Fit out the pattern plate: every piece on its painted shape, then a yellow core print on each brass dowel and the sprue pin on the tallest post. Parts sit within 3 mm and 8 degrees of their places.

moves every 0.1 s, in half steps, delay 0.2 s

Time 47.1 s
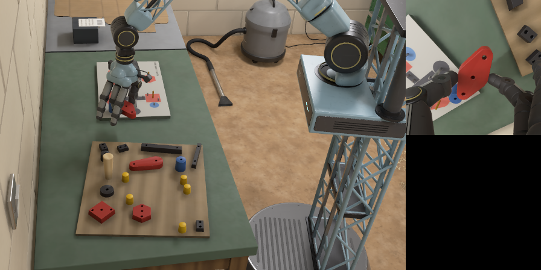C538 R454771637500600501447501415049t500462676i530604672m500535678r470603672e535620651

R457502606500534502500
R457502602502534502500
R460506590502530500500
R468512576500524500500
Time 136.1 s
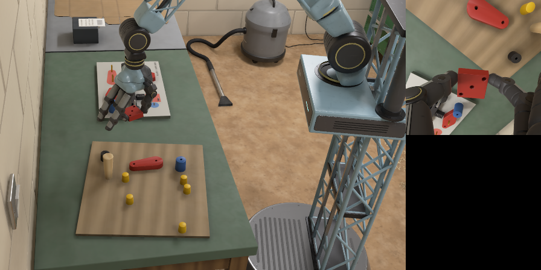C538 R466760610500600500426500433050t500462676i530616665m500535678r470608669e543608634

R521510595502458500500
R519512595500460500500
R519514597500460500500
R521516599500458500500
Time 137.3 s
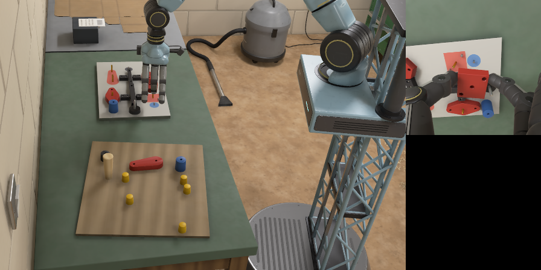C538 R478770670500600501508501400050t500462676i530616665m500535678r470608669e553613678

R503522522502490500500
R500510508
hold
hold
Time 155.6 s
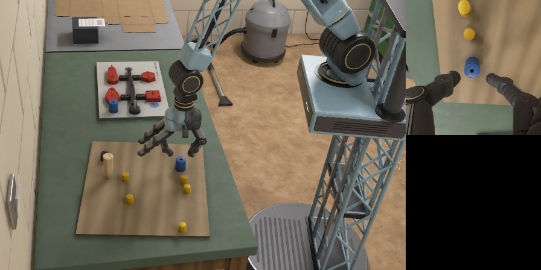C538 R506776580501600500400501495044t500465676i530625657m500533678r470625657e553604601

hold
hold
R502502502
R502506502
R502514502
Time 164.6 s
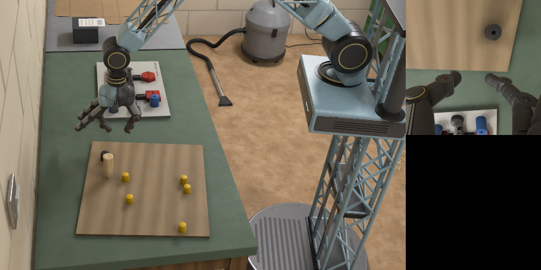C538 R451775602501600500400501496040t500467676i530625657m500530678r470625657e530624619

R482518459
R491512478
hold
R500502500
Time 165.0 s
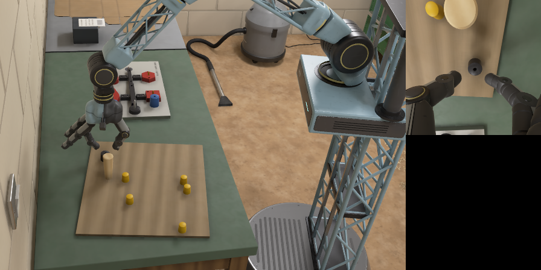C538 R444780587501600500400501495040t500467676i530625657m500530678r470625657e526632611

hold
hold
R500502502
R500508502
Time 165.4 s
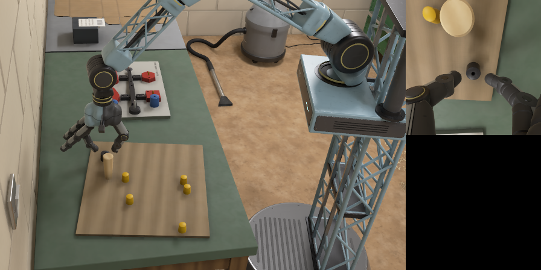C538 R444780586501600500400501495040t500467676i530625657m500530678r470625657e525633610

R500516502
R500520500
R500522500
R500522500t500502500m500498500
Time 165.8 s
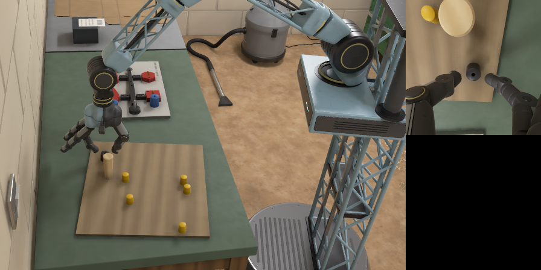C538 R444782586501600499400501495040t500467676i530625657m500530678r470625657e525634610

R500518500m500497499
R500510500t500503499i500497502m500495499r500497503
R502504500t500502500i500500499m500498500r500500499
Rt500503499i500499500m500497499r500499501
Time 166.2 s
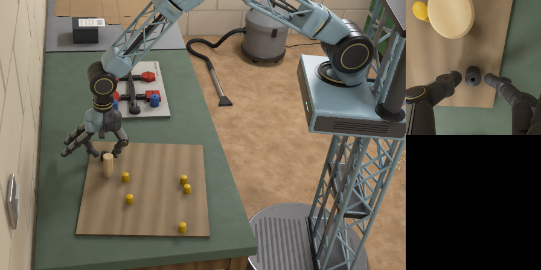C538 R444787586501600499400501495038t500468676i530625657m500529678r470625657e523637610

Rt500501500i500503498m500500501r500502498
Rt500503500i500502499m500497500
Rt500504501m500497501
Rm500495500
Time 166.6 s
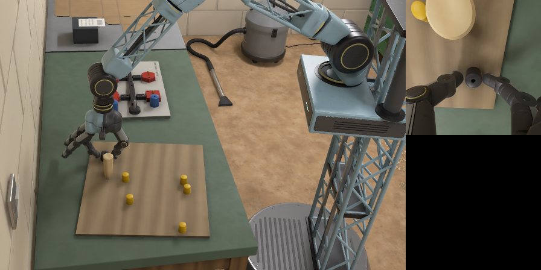C538 R444787586501600499400501495032t500470675i530624657m500526677r470625657e523637610

Rt500504500m500495500
Rt500501499m500497499
Rt500503499i500497503m500496499r500500499
Rt500504499i500495505m500494498r500498502
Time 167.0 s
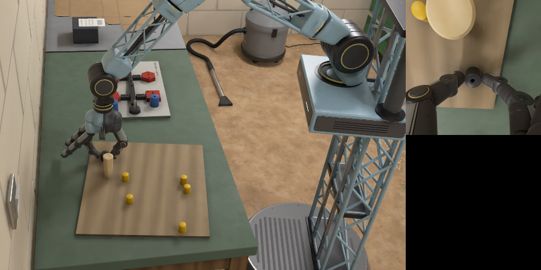C538 R444787586501600499400501495027t500473676i530625657m500523678r470622660e523637610

Ri500494505r500498502
Ri500495504r500499501
hold
hold
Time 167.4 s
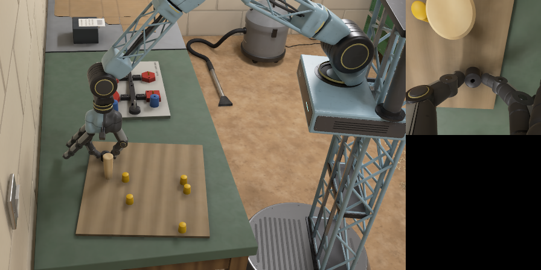C538 R444787586501600499400501495026t500474676i530618663m500523678r470618663e523637610

R500486504
R499472514i500503498r500499501
R500456542500498500500
R502450572
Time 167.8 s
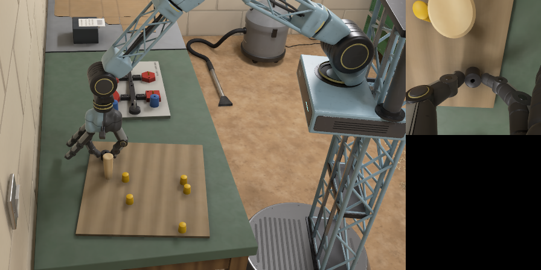C538 R444785586501600499400500495026t500474676i530614666m500523678r470617663e523637610

R503454602500498500500
R504462620500496500500
R502472628
R502480630500498500500e510482584
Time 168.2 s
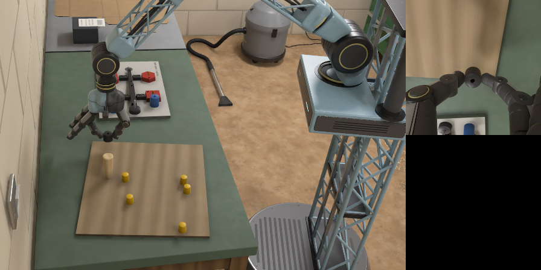C538 R444776603500600500400500494026t500474676i530617664m500523678r470617664e527629618

R502486630500498500500e510490582
R502488630500496498500
R504492630
R502496630502498500500
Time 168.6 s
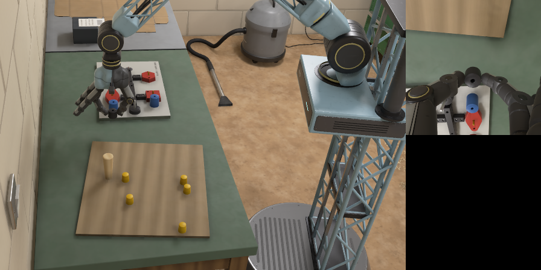C538 R445772630500600499400500491026t500474676i530617664m500523678r470617664e530625635

R504498632502498500500
R504498630500496500500
R502502630500496500500
R502504632
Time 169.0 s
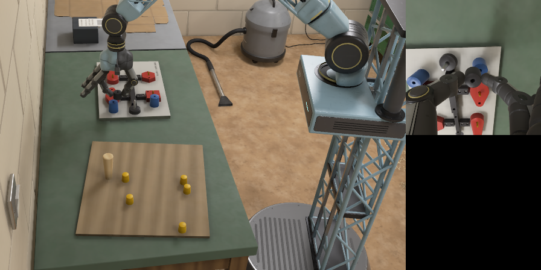C538 R446771657501600500401501489026t500474676i530617664m500523678r470617664e531625650

R502504630502498500500
R504506630502496500500
R502508630
R502510630500498500500
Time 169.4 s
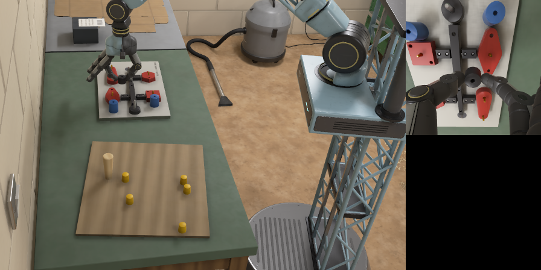C538 R446772685501600500401501487026t500474676i530617664m500523678r470617664e533628665

R504514628500498500500
R504518624500496502500
R503520610
R502520590502498500500
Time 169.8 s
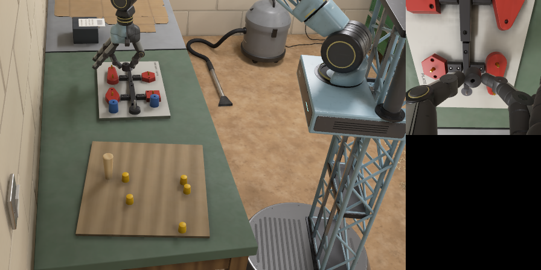C538 R447774712501600500401501485026t500474676i530617664m500523678r470617664e535636679

R501520560
R500518532
R501510512
hold
